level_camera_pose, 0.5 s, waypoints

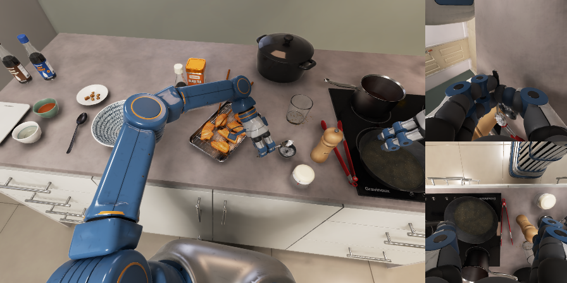R 479 413 294, 0 100 0, -98 0 18, 115, tips 0 -72 116, 15 70 117, -15 70 117. L 170 606 406, 44 67 -60, -16 71 68, 0, tips 0 9 107, 15 -8 112, -15 -8 112. Camera 657, 0 81 59, 100 0 0
R620603324500600500402500518115t500500500i500500500m500500500 L542651351544567440484571568000t500500500i500500500m500500500

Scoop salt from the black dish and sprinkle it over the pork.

R620603323 L542652351544567440484571568000t500496496i500507494m500508494
